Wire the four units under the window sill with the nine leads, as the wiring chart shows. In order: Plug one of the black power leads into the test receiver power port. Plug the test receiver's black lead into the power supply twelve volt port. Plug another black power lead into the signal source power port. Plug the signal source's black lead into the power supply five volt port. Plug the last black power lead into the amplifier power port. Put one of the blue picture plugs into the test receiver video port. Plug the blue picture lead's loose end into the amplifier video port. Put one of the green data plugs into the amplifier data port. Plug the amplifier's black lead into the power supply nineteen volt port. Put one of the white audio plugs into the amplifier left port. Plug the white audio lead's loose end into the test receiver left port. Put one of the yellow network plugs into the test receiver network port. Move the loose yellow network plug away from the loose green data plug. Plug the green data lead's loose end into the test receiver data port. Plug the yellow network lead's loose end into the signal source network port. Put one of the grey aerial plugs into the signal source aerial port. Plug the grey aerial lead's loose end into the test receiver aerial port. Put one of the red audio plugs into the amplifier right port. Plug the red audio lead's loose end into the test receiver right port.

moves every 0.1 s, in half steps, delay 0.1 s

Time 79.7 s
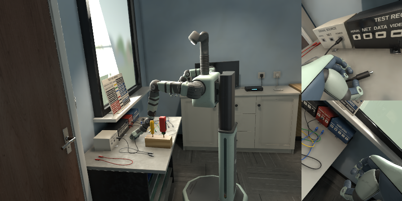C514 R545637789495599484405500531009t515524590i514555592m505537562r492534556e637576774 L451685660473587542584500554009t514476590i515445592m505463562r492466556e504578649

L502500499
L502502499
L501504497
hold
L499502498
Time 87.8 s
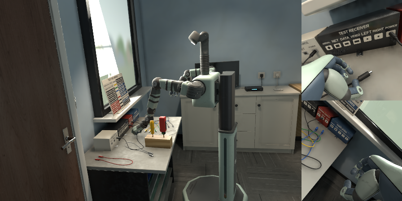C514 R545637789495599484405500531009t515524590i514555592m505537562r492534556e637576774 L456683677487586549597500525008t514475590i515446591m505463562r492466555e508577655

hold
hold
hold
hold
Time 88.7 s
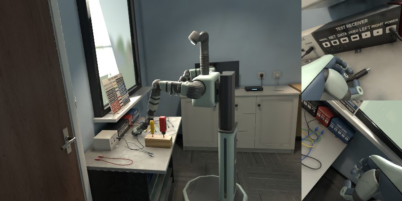C514 R545637789495599484405500531009t515524590i514555592m505537562r492534556e637576774 L455686678487586549597500525009t514476591i515446592m505464562r492466556e507579655

L501502497
L501504497
L501504497
L501502497t500496500i500504500
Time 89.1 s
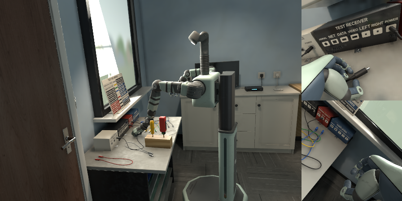C514 R545637789495599484405500531009t515524590i514555592m505537562r492534556e637576774 L455686678487586549597500525009t514476591i515446592m505464562r492466556e507580655

Lt500495500i500505500
Li501505500
Li501505500
L501502497i501505500
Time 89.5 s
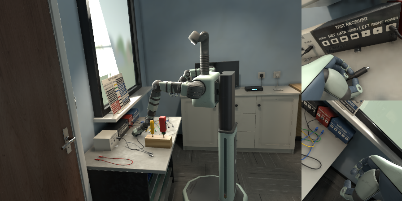C514 R545637789495599484405500531009t515524590i514555592m505537562r492534556e637576774 L455687678487586549597500525003t515472590i515450592m505464562r492466556e507580655

Li500505500
Lt499497500i500501500
L501504497t499499499i500503498
Lt500496498i501505497m500500498r500500498
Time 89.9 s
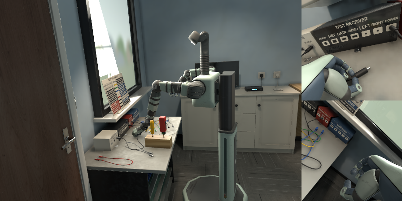C514 R545637789495599484405500531009t515524590i514555592m505537562r492534556e637576774 L455687678487586549597501525000t515471591i516453592m505464562r492466556e507580655

Lt500495497i501507496m500500497
L501504497r500500497
Lm500500497
Lm500500497r500500498
hold
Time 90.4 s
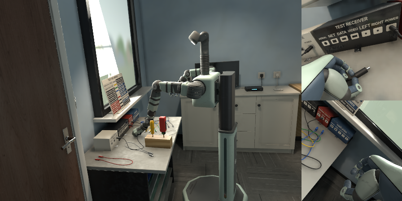C514 R545637789495599484405500531009t515524590i514555592m505537562r492534556e637576774 L455687678487586549597501525000t515472590i516454592m506463559r492466553e507580654

Lm500500497r500500498
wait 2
L502496499t500492497i501508496m500500498r500500498
L502484499i502508496
L499468498t500493497m500499498r500499498
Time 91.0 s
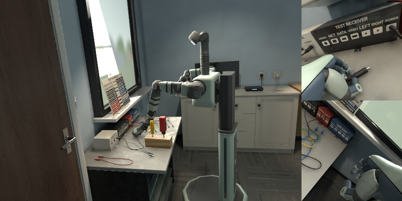C514 R545637789495599484405500531009t515524590i514555592m505537562r492534556e637576774 L455686678487587548597500525000t515471590i516455591m506463554r492466550e507579655

L501458497t500496498i501504498r500499498
L502454499r500499499
L502458499t501497499m500500501r500499500
L501474497
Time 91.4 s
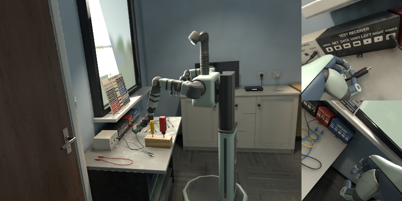C514 R545637789495599484405500531009t515524590i514555592m505537562r492534556e637576774 L455677678487586549597501525000t514471590i517456591m506462553r492465548e509570654

hold
hold
hold
L500498496
L500498494 B500499499
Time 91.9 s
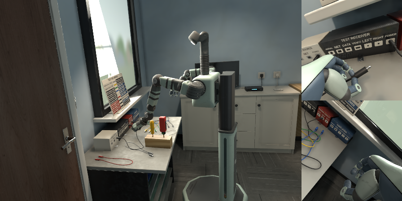C514 R545637789495599484405500531009t515524590i514555592m505537562r492534556e637576774 L455675678487587549597500525000t514471590i516456591m506463554r492464548e509569654

L499498487 B501497498
L500500483500498500500 B502496497
L498500479 B502495496
L499500475500498500500 B502494495
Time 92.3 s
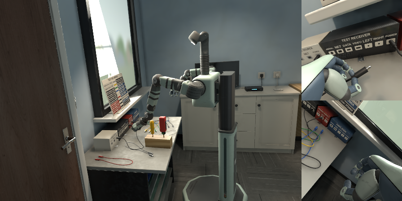C514 R546637791495599484405500531009t515524590i514555592m505537562r492534556e638576776 L455675678487587549597500525000t514471590i516456591m506463554r492464548e508569655

L496498469500498500500 B503493494
L497498465500498500500 B503492493
L495500461500496500500 B503491492
L496498458500496500500 B504490491
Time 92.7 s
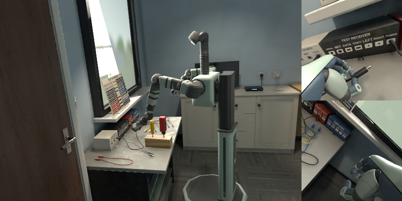C514 R549637795495599484406500533009t515524590i514555592m505537562r492534556e640576778 L455675678488587548597500524000t514471590i516456591m506463554r492464548e507569657

L495498455500496500500 B505489490
L493500451500496500500e490502487 B504488490
L494500447500496500500 B504487489
L497498443500496500500 B505487488
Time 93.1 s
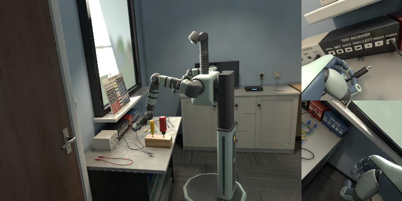C514 R554637801494599484407500536009t515524590i514555592m505537562r492534556e645576782 L455675678487587548597500525000t514471590i516456591m506463554r492464548e506568662

L495498444500496500500 B506487488
L491500441502494499500 B506486488
L493500438502494499500 B505485488
L494500438500494500500 B505485487
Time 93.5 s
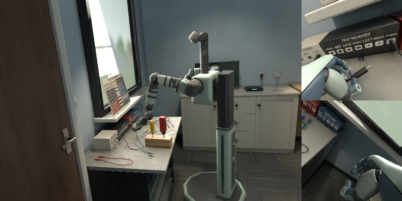C514 R561637811493599484408500540009t515524590i514555592m505537562r492534556e652576788 L455675678487586549597500525000t514471590i516456591m506463554r492464548e503568668

L494498438 B506484486
L493498438500496500500 B506484486
L491500435500494500500 B506484487
L492500436500494500500 B506485487
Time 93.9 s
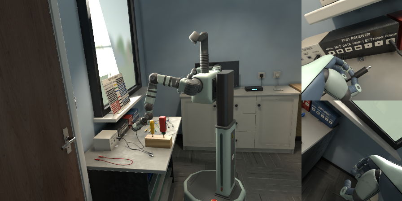C514 R570637820493599484410500543009t515524590i514555592m505537562r492534556e659576793 L455675678488587549597500524000t514471590i516456591m506463554r492464548e501569674

L494500438500494500500e487510479 B506485487
L494500438e488514481 B506485487
L493500438500496500500 B505485487
L492498443500494500500 B505486488
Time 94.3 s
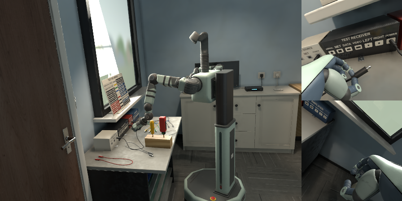C514 R577637828492599485412500547009t515524590i514555592m505537562r492534556e666576798 L455676678488587548597500524000t514471590i516456591m506463554r492464548e500571680

L495498444500494500500 B505487488
L496500446500496500500 B505487489
L494500448500496500500 B505487489
L494498453 B504489490
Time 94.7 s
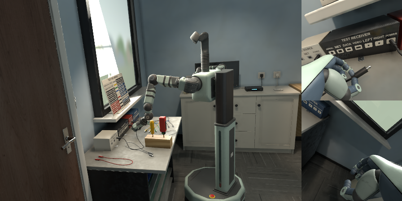C514 R585637835491599485414500550009t515524590i514555592m505537562r492534556e672576802 L455676678488587548597500525000t514471590i516456591m506463554r492464548e499573684

L494498457502496499500 B504490491
L496500458 B504490492
L496500463500498500500 B504491492
L496500469500498500500 B503492493
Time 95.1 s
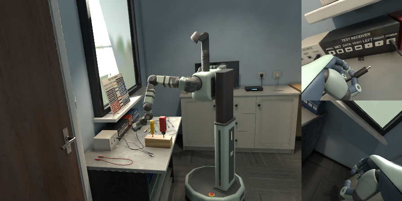C514 R591637841491599485415500553009t515524590i514555592m505537562r492534556e677576805 L455675678488586549597500525000t514471590i516456591m506463554r492464548e498575687

L498498473501498502500 B502493494
L499500475501498502500 B502495496
L499500481500498500500 B502496496
L499500486 B501497497
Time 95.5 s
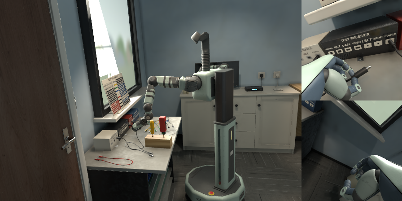C514 R594637844491598485416500554009t515524590i514555592m505537562r492534556e679576806 L455675678487586549597500524000t514471590i516456591m506463554r492464548e498576688

L498498490 B501498498
hold
L501500497
hold
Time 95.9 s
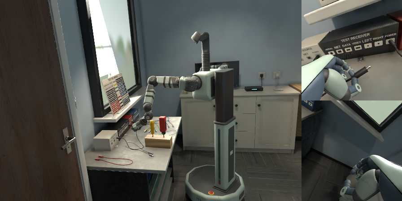C514 R595637845491599485416500554009t515524590i514555592m505537562r492534556e680576807 L455675678488587549597500524000t514471590i516456591m506463554r492464548e498577688

hold
hold
L514492509500484500500
L529484523500468500500
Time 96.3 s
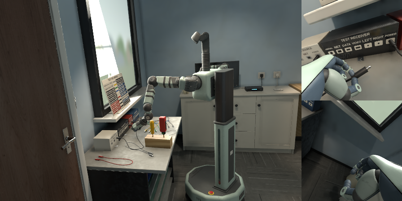C514 R595637845491599486416500554009t515524590i514555592m505537562r492534556e680576807 L455675678488586549597500524000t514471590i516456591m506463554r492464548e498577688

L527484535500460500500t500495498e530450555
L521488541500456500500t501495498i501505498e540466572
L517490547499454498500t501494497i501505497m500500499r500500499e543482575
L512492556499448498500t502493497i501506497e547492574
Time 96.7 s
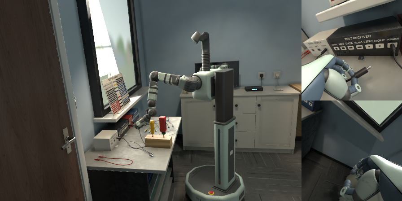C514 R595637845491599486416500554009t515524590i514555592m505537562r492534556e680576807 L460673685476587544587499550000t514471590i516456591m506463554r492464548e504567699

L507494566498440501500t501492496i500507496e546498568
L503498572499434503500t501491496
L498502576499434503500i501508495
L493508578500436500500
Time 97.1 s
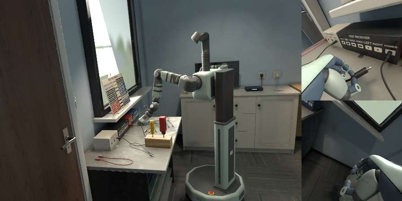C514 R595637845491599485416500554009t515524590i514555592m505537562r492534556e680576807 L461672700458587526552500585000t513470590i516456591m506463553r492464547e515568715

L484514579499440498500
L477518565499456498500
L472522548502476499500
L471520531502490499500
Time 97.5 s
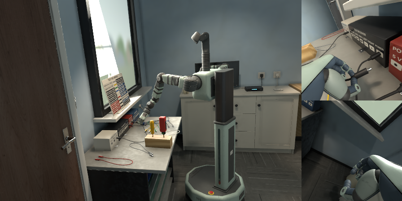C514 R595637845491599485416500554009t515524590i514555592m505537562r492534556e680576807 L458675715452588509519500598000t513470590i516456591m506463553r492464547e518578720

L476516516
L485508506t502493497i501507496
Lt502496498i501504498r500499499
Lt502496499r500499500
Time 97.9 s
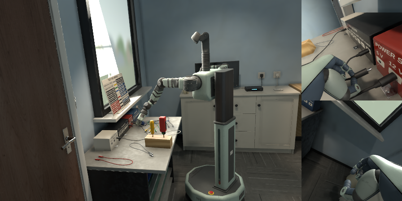C514 R595637845491599486416500554009t515524590i514555592m505537562r492534556e680577807 L453679720453588507514500599000t513470590i516456591m506463553r492464547e518587721

Lm500500501r500500501
L497498497501498502500
L490498497508494503500
L481500497512492504500
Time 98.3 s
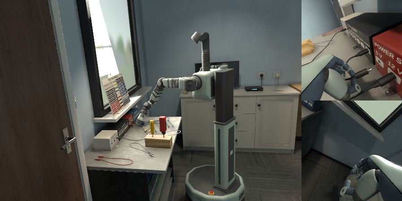C514 R595637845491599485416500554009t515524590i514555592m505537562r492534556e680576807 L452678720452587507513499599000t513470591i516456592m506463554r492464548e518587720

L478498498512494502500
L483500500
L489498500
hold
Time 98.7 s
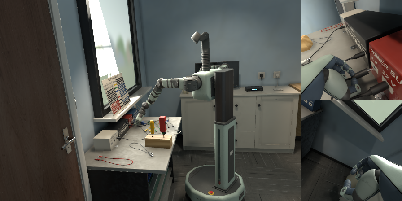C514 R595637845491599486416500554009t515524590i514555592m505537562r492534556e680576807 L448678720450586511510493599000t513470591i516456592m506463554r492464548e516588719

hold
hold
hold
L499500496502498499500
L495500498
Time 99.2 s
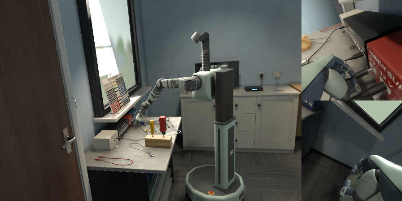C514 R595637845491599485416500554009t515524590i514555592m505537562r492534556e680577807 L448678720450586511510493599000t513470591i516456592m506463554r492464548e516588719

L493500499501498497500
L494500496
L495498498500498500500t502495498
Lt502494497i501505497
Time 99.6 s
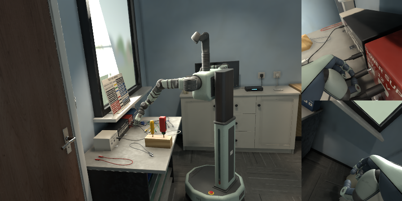C514 R595637845491599485416500554009t515524590i514555592m505537562r492534556e680577807 L446679720452587511508492599000t513470591i516456592m506463554r492464548e516589718

Li501506497m500500499
Lt503493497i501507496r500500499
Lt503492497
Lt503490495i501509494
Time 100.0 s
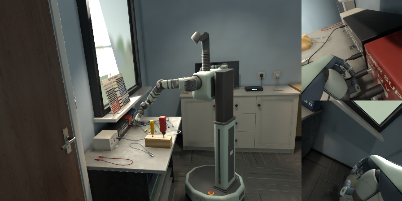C514 R595637845491599485416500554009t515524590i514555592m505537562r492534556e680576807 L446679720451587510507492599000t513470590i517456592m506463553r492464548e516590718

L497494499501502504500i500510494
L498492501501502508500
L500490500500502511500
L498488501501502513500
